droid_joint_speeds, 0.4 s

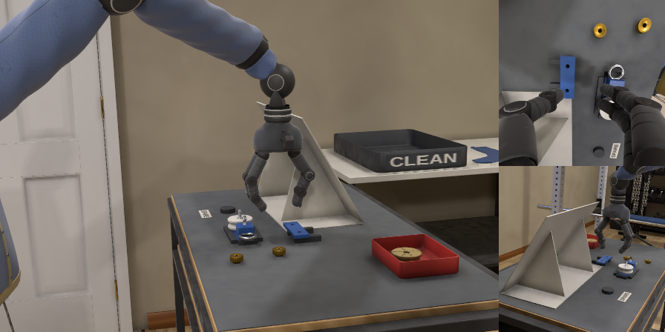R joints 131 6 -124 89 -62 42 -20, 788 75 106, -1 0 -100, -98 -19 1, 62, tips 0 -43 177, 15 41 179, -15 41 178. Torso joints 461. Camera 721 -1333 464, 0 98 -20, 100 -1 -3

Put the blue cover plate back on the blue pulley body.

[-0.08, -0.01, -0.10, -0.15, 0.01, 0.00, -0.15, 0.59, 0.000, 0.000, 0.000, 0.000, 0.000, 0.000, 0.000, 0.000, 0.000, 0.000]
